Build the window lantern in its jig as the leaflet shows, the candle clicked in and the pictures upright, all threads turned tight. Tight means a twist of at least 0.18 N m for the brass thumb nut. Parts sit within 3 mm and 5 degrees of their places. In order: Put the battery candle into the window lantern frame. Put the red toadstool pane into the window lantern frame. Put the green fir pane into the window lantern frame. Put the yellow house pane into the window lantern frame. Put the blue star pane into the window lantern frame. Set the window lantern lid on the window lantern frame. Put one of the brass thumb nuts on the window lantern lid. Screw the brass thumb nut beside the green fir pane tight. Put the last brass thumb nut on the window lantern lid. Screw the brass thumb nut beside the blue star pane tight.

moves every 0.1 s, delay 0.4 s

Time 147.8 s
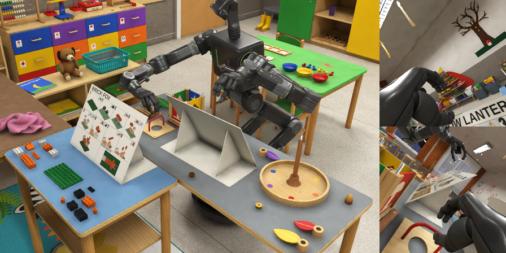C530 R460743702538583459556444439025t515528624i524568625m506567625r490541566l479539559e462721801 L532683627458564436535577554046t515484624i524423625m506423625r490459566l478461560e633702661

Rt500498500i500501500
Rt500499500i500499500m499500500
Rt500504499i500497499m500497499r500501499
Rt501509498i499494499m500495499r500500497l500500497
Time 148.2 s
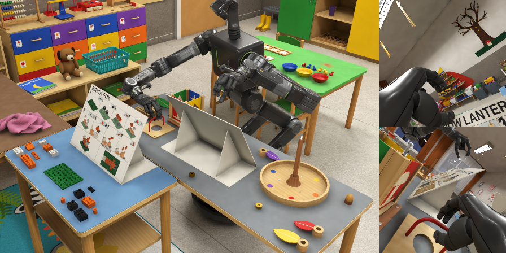C530 R462749700538583459556444439020t515530624i524565625m506565625r490540566l479539559e464723799 L532683627458564436535577554046t515484624i524423625m506423625r490459566l478461560e633702661

Rt500499500i500499500m500500501r500501500l500500501
R500499501t499500501i500498501m500497501r500500501l500500501
R500500501t499499502i501498501m500496501e499497500
R501500501i500496500m500495500
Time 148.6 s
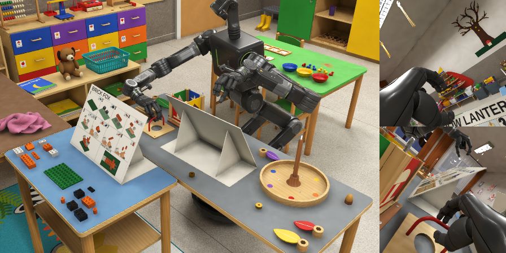C530 R463750699538583459556444439017t515531623i524563625m506564625r490540566l479539559e464723799 L532683627458564436535577554046t515484624i524423625m506423625r490459566l478461560e633702661

Rt500504500i500495500m500494500
Rt500506500i500495500m500494500
Ri500495500m500494500
Rt500505500i500494500m500495500
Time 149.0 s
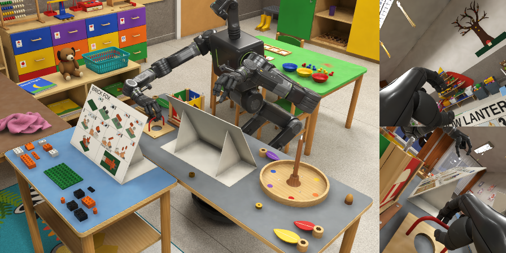C530 R463750699538583459556444439012t515533624i524560626m506559626r490540566l479539559e464723800 L532683627458564436535577554046t515484624i524423625m506423625r490459566l478461560e633702661

Rt500505500
Rt500503499i500498499m500498499
Rt500506498i499497498m500497498r500500498l500500498
Rr500500497
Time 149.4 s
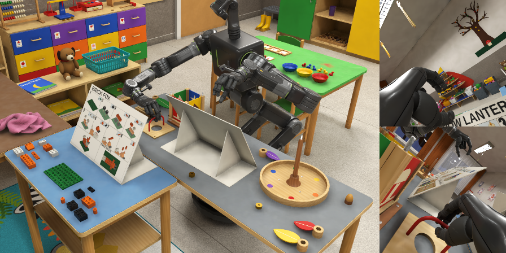C530 R463750699538583458556444439000t515538625i524554626m506553626r490540566l479539559e464723800 L532683627458564436535577554046t515484624i524423625m506423625r490459566l478461560e633702661

Rm500496499l500500497
Ri499497500r500500497
Rl501501498
R500496501r500501498l501501498
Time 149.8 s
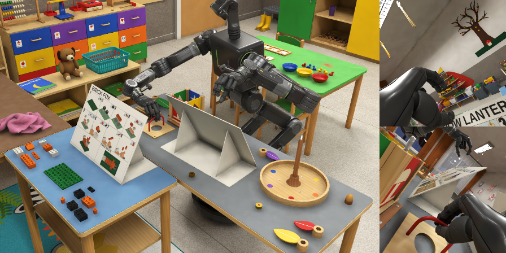C530 R463750699538583459556444439000t515541624i524551625m506550625r490540565l479539558e464723800 L532683627458564436535577554046t515484624i524423625m506423625r490459566l478461560e633702661

R500493501r500501498l500501498
R500488501500501500500
R501483502501503500500i500498499
R501473502501508500500
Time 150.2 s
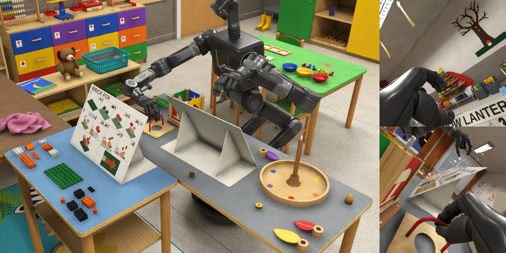C530 R463750699538583459556444439000t515541624i523551626m507549626r490540562l479540556e464723800 L532683627458564436535577554046t515484624i524423625m506423625r490459566l478461560e633702661

R501464502502515501500
R501457502502520501500e484480532
R503453502503523501500
R503450502503525501500
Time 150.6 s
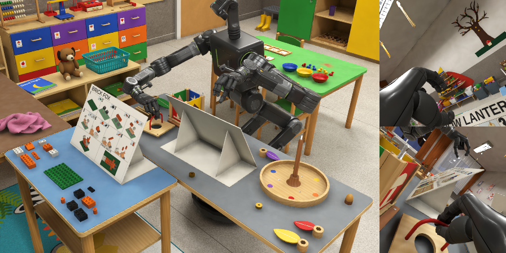C530 R463745699536583458554445437000t515540624i523550625m507549626r490541560l478541554e462721803 L532683627458564436535577554046t515484624i524423625m506423625r490459566l478461560e633702661

R503451501503525501500
R504454501502524500500
R504456502502523500500
R506460504503522500500e500452504
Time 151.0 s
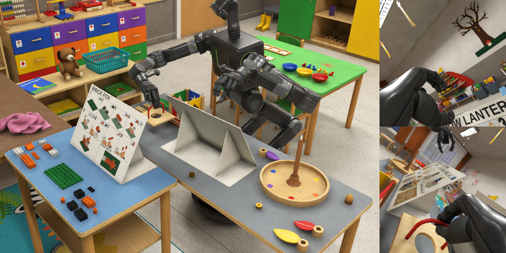C530 R463727699521586453534449421000t515540624i524550625m507549626r490541560l478541554e455709816 L532683627458564436535577554046t515484624i524423625m506423625r490459566l478461560e633702661

R510462507503524499500e502465499
R515468510503525499500
R520473514503526499500
R526480518503526499500
